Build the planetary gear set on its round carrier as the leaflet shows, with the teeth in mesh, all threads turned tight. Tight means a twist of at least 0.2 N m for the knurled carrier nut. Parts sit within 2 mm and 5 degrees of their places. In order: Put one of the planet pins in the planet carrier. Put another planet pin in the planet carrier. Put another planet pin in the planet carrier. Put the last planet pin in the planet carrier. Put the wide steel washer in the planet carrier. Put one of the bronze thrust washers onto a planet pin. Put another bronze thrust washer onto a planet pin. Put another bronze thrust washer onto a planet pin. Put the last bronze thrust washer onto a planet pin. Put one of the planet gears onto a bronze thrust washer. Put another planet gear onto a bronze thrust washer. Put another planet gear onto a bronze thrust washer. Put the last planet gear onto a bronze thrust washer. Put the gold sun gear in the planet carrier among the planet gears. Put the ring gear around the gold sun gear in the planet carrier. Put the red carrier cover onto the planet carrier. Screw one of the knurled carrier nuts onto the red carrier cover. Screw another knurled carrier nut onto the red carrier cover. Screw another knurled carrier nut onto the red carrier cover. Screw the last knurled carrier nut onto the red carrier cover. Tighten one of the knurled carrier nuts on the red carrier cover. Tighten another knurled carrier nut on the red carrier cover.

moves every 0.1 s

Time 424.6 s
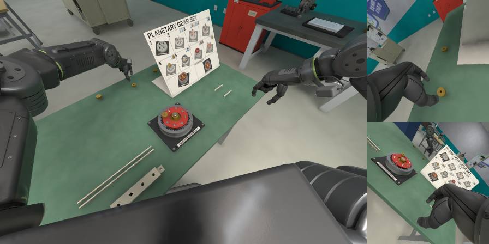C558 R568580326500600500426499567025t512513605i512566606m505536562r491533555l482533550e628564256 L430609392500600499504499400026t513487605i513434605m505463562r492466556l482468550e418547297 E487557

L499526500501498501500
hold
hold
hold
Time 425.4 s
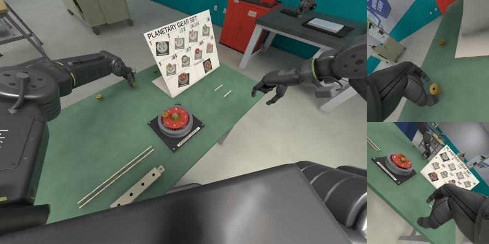C558 R568581326500600500426499567025t512513605i512566606m505536562r491533555l482533550e628564256 L431619392499600500506500400026t513487605i513434605m505463562r492466556l482468550e419552298 E487557

Re500499502 L500514498e501515500
L499509499
L499504499
hold
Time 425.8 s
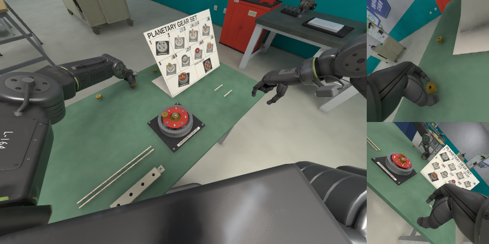C558 R568580326500600500426500567025t512513605i512566606m505536562r491533555l482533550e628563256 L431622392499600499506500400026t513487605i513434605m505463562r492466556l482468550e419555298 E487557

L500500498t500495500i500503500
Lt500493500i500505500
Lt500493500i500505500
Lt500494500i500505500
Lt500495500i500505500
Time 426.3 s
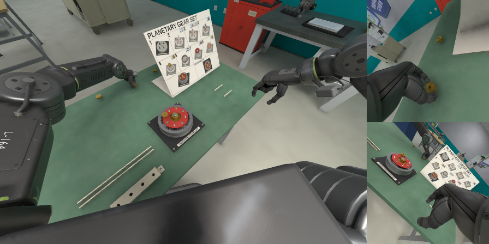C558 R568580326500600500426499567025t512513605i512566606m505536562r491533555l482533550e628563256 L431622392499600500505500400016t513480605i513440605m505463562r492466556l482468550e419555299 E487557

Lt500495500i500505500
Lt500495500i500505500
Lt500498499i500503499
Lt500492498i501508498m500500499r500500499l500499499
Lt501486496i502513496m500500497r500500497l500500498
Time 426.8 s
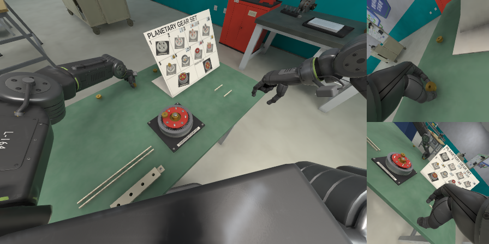C558 R568580326500600500426499567025t512513605i512566606m505536562r491533555l482533550e628563256 L431622392499600500505500400012t513477605i513443605m505463562r492466555l482468549e419555299 E487557

Lt501484495i502514496l501500498
Lt501484495i502515496m500500497l501500498
Lm500500497r500500498l501499498
Lr500500498
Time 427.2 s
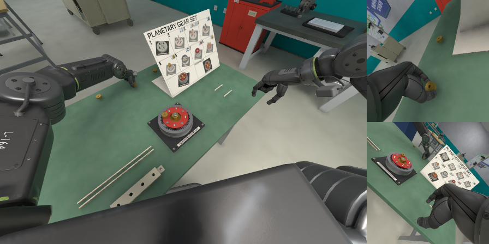C558 R568580326500600500426499567025t512513605i512566606m505536562r491533555l482533550e628563256 L431622392499600500505500400010t513476604i513443605m506463558r492466553l483467547e419555299 E487557

Lt501486496i502516495m500500497r500500498l500500498
hold
L499497498m500500498r500500498l500500498
L499490498m500500498r500500498
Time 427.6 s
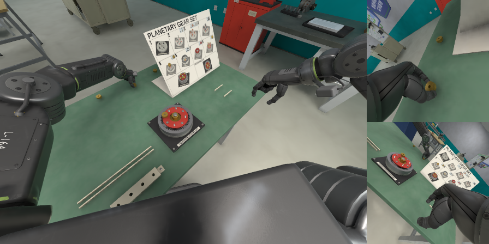C558 R568580326500600500426499567025t512513605i512566606m505536562r491533555l482533550e628563256 L431622392499600500505500400010t513476604i512443605m506463555r492466550l482467545e419555298 E487557

L500480498
L500469498m500499498r500499498l500499499
L503461496
L510455489
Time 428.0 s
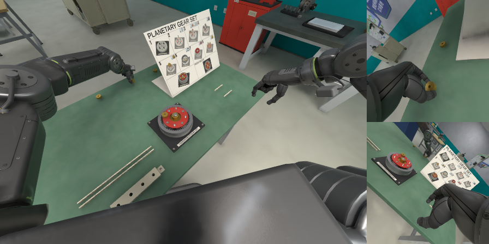C558 R568580326500600500426499567025t512513605i512566606m505536562r491533555l482533550e628563256 L431613392499600500506500400010t513476605i512444605m506462553r492466548l482466543e417549297 E487557

L519453480500499499500e490457489
L529460470500497499500r499499499l500499499e489458487
L538471462499496500500e491464486
L544484458499495500500
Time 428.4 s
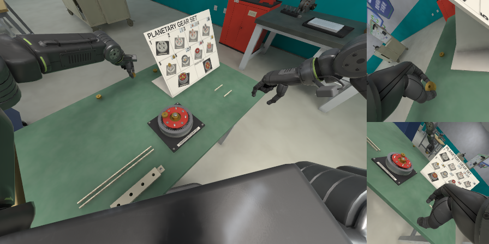C558 R568580326499600500426499567025t512513605i512566606m505536562r491533555l482533550e628563256 L440599384500600500508500400011t513476605i512444605m506462553r492465547l482465543e413535293 E487557

L547492456499495500500
L547497456499495500500
L547499455499495500500
L547500455500495499500e515481500
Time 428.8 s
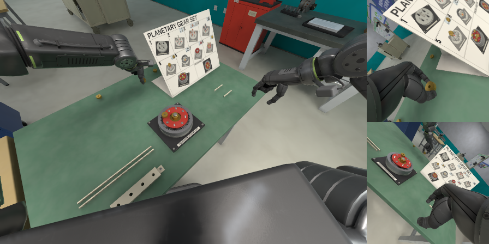C558 R568580326500600500426500567025t512513605i512566606m505536562r491533555l482533550e628563256 L457597369499600500514500401011t513476605i512444605m506462553r491465547l482465542e414527291 E487557

L548500455500495499500e519483502
L548500455499495500500e523484503
L548500455499495500500
L547500455499495500500e522497508
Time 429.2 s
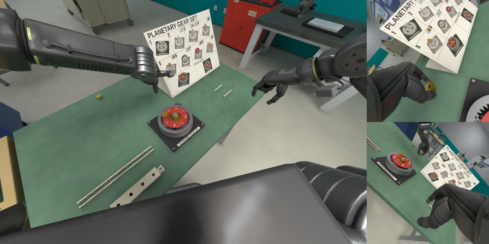C558 R568580326500600500426500567025t512513605i512566606m505536562r491533555l482533550e628563256 L474597354499600500521501402011t513476605i512444605m506462553r491465547l482465542e421521291 E487557

L548500455499495500500e524501510
L548500455499495500500e533495509
L548500455499495500500e541490507
L546500456500496499500e544488504
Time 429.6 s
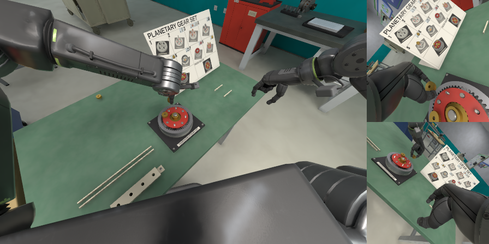C558 R568581326500600500426500567025t512513605i512566606m505536562r491533555l482533550e628563256 L491597338499600500527500404011t513476605i512444605m506462553r491465547l482465542e432519294 E487557

L542503459499496500500e541496505
L530509470e528509508
L517514482499498500500e514522512
L507512492
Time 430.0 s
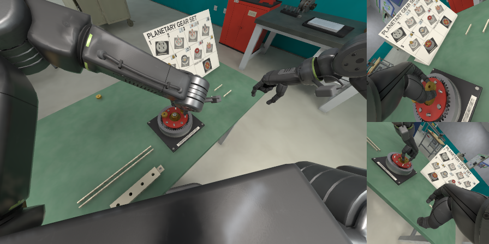C558 R568580327500600500426499567025t512513605i512566606m505536562r491533555l482533550e627563257 L502600327499600500530500405011t513476605i512444605m506462553r491465547l482465542e442520297 E487557

hold
hold
hold
hold
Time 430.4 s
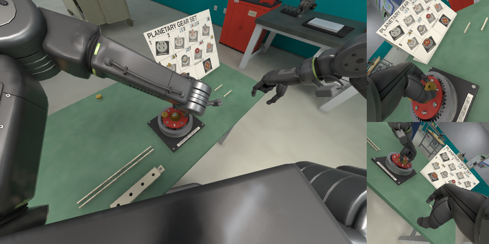C558 R568580326500600500426499567025t512513605i512566606m505536562r491533555l482533550e628563256 L503601327499600499531500405011t513476605i512444605m506462553r491465547l482465542e443523298 E487557

L499500499
L500502499
L501503499501500499500e499510504
L501504499e497513505
